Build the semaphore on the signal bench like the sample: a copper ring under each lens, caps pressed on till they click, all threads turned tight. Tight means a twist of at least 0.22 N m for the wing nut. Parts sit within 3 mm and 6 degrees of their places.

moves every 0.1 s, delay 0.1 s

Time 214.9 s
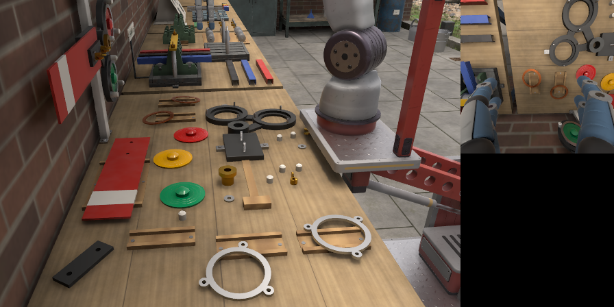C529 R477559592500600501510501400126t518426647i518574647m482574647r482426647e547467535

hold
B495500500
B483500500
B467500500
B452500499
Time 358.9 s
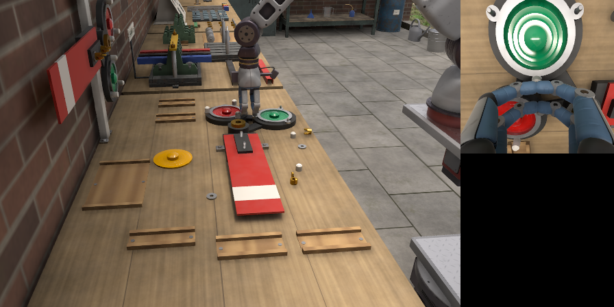C529 R511623550501600500509500400000t518495627i518505627m482505630r482495630e579498535

R501517500m500470472r500530472
hold
hold
R501508501t500516490i500472481m500473476r500527476
R501499500t500507496i500486492m500486488r500514488
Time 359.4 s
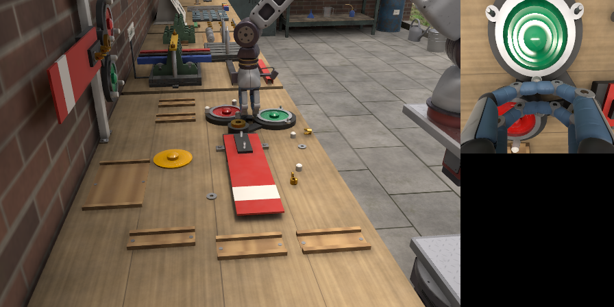C529 R511623550502600500509500400000t518495627i518505627m482505630r482495630e579498535

R503492499t500494502i500504501m500504498r500497498
R505486496t500497503i500505503m500504501r500496501
R513481486t500495502i500508502m500507502r500493501
R521481476t500493502i500509502m500509502r500491502
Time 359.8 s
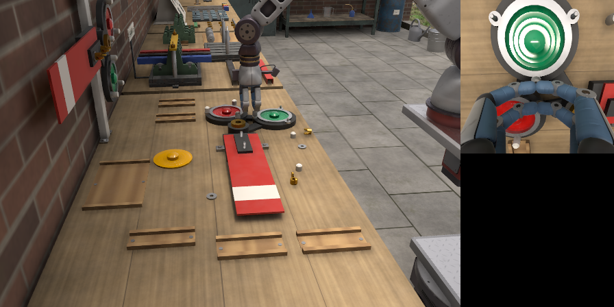C529 R513619549501600499509499400001t518491630i518508629m482508629r482492629e583493534

R529486468t500490501i500510501m500511501r500490501
R532493464t500492500i500509500m500509500r500492500
R534499461500500500500r500495500
R534504462i500503500
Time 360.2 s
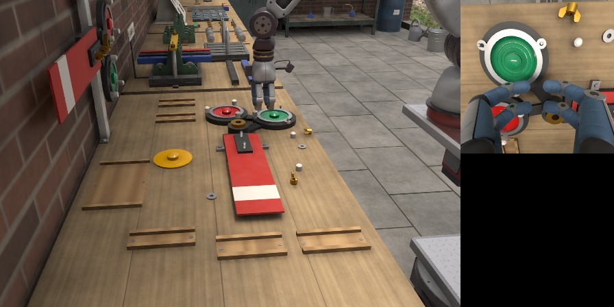C529 R526614533500600500509500400023t518480631i518520630m482520630r482481630e591484526

R532512466
R527519471
R518521480
R510519489
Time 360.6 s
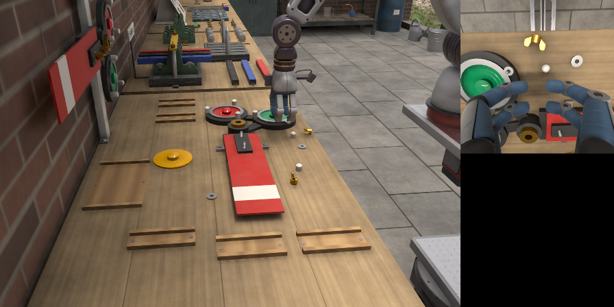C529 R537621521500600500509500400025t518480631i518520630m482521630r482480631e593483520

R504511496
hold
R500500500
hold
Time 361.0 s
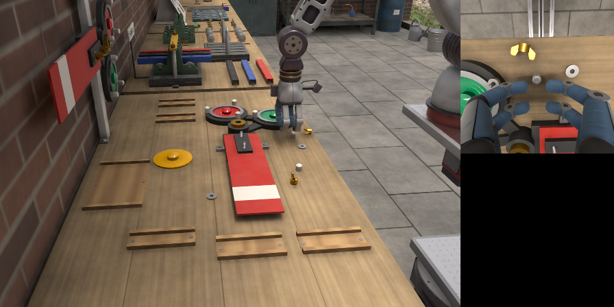C529 R538624520500600499509499400025t518480631i518520630m482521630r482480631e592484520

hold
hold
R499500500
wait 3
R500509501
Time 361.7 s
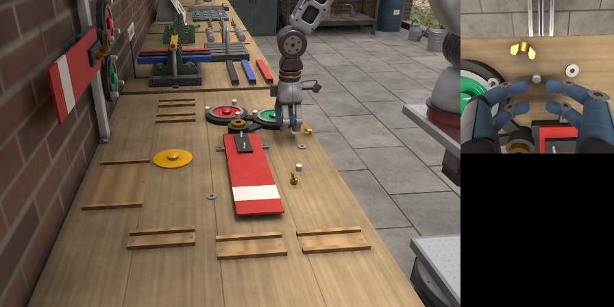C529 R538624520500600499509499400025t518480631i518520630m482521630r482480631e591484520

R500517501501500500500t500503500i500498500m500499500r500502500
R500520501t500506500i500495500m500495500r500505500
R501515500
R500509500t500504500i500495500m500495500r500505500
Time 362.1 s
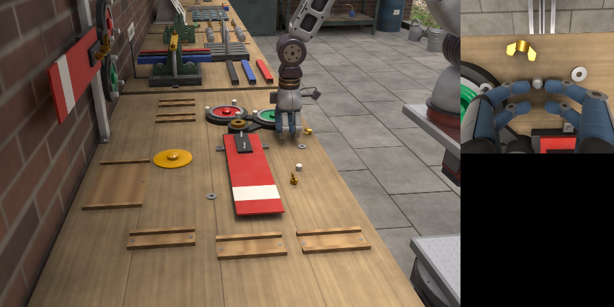C529 R538630521500600500509500400016t518485631i518517631m482517630r482484631e587488520

Ri500495500m500495500r500505500
Rt500497500i500500501m500495500
Rt500499499i500498499m500498499r500502499
Rt500503497i500494496m500496497r500504497
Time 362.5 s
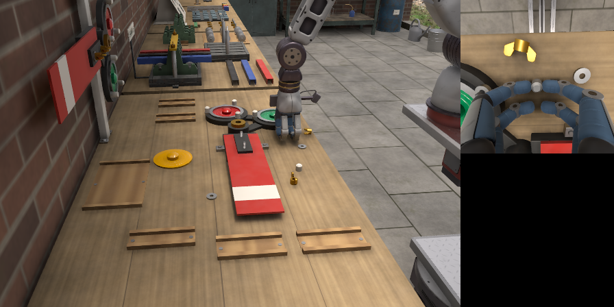C529 R538631521500600500509500400015t518484630i518515631m482512630r482488630e586488520

Rt500508497i500488494m500492495r500509495
R500499500t500507497m500492496
R500493501t500507498
R500485503t500507497
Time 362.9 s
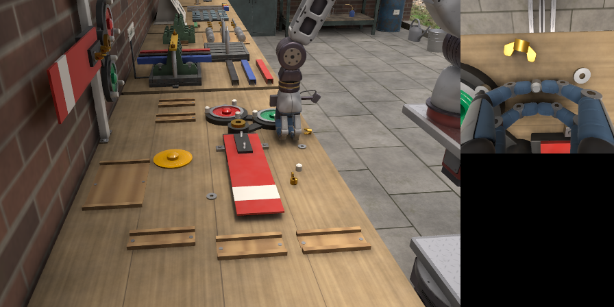C529 R538630521500600500509500400011t518486630i518513630m482507627r482494627e587488520

R498477510
R495473518
R492479530
R490488536
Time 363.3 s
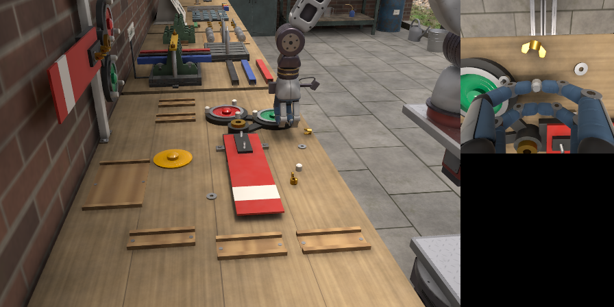C529 R536621528500600500509500400011t518486630i518513630m482507627r482494627e593483523

R491497533
R495500522500500500500
R497501512
R499501506
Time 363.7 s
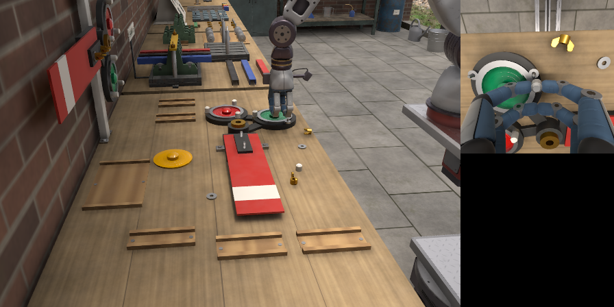C529 R533620538500600500509500400011t518486630i518513630m482507627r482494627e592484529

hold
hold
hold
R503502500
R506504500
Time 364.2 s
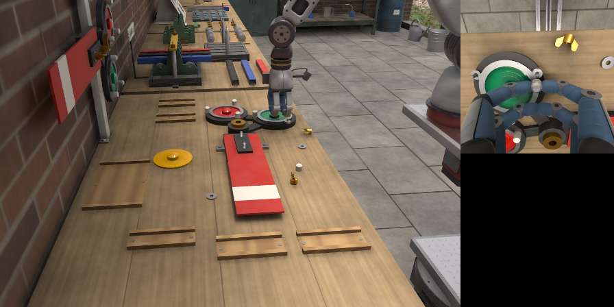C529 R534621538500600500509500400011t518486630i518513630m482507627r482494627e592484529

R506504500500500499500
R504503499
R502505499
R501507500t500505497i500492496m500497499r500503499
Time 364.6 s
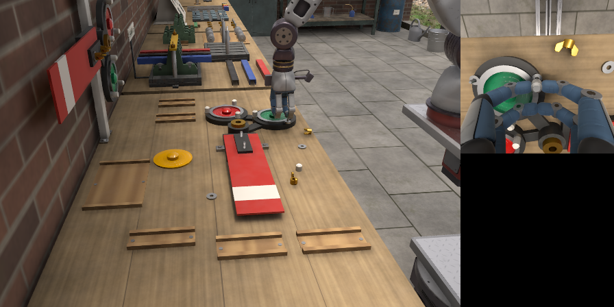C529 R536622538501600500509500400011t518486630i518513630m482507627r482494627e591485529

R500508500t500502499i500497499m500499500r500501500
R500508500t500499500i500500501m500501500r500499500
R500506500i500501500
Rt500499500m500501500
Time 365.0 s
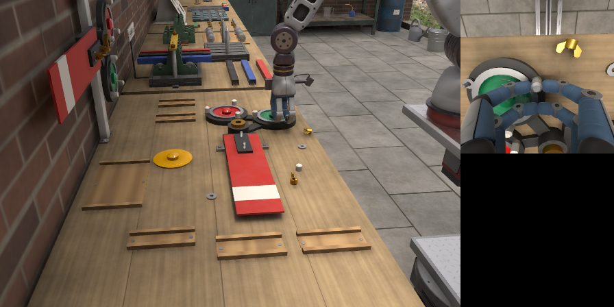C529 R536625538501600500509500400013t518485630i518514631m482508627r482493627e589486530

Rt500499500i500501499m500501500r500499500
Rt500497500i500503500m500503500r500497500
Rt500495500i500505500m500507501r500492501
Rt500497500m500508502r500491502
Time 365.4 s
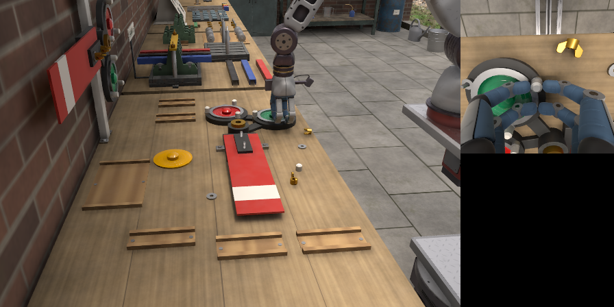C529 R536626538501600500509500400019t518482630i518517631m482511627r482490628e589486530

Ri500501500m500507502r500493502
R500499500t500501500m500504502r500496502
R500494500500500501500
R500489500t500504500i500498500m500500501r500500501
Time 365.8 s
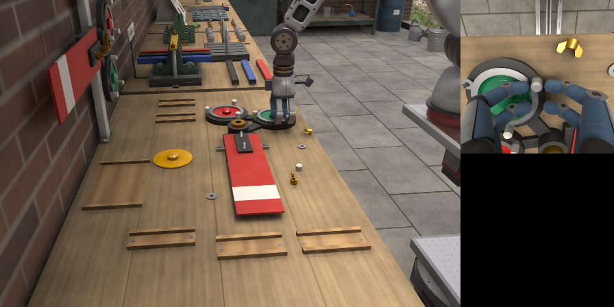C529 R536625538501600500509500400021t518481630i518518631m482517630r482483630e590486529

R501487500t500506500i500495500m500496501r500504501
R500489500i500495500
R500492500t500504500i500495500m500495500r500505500
Rt500503500i500495500m500495500r500505500
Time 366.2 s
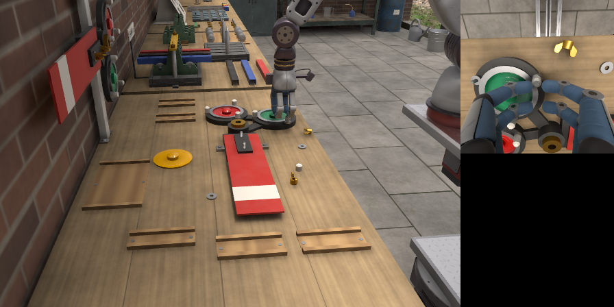C529 R536620538500600500509500400010t518487630i518513631m482514631r482487631e593483529

R500501500t500503500i500495500m500495500r500505500
R500503500t500503500i500495500m500495500r500505500
R500504500t500503500i500495500m500495500r500505500
R500505500t500504500i500495500m500495500r500505500
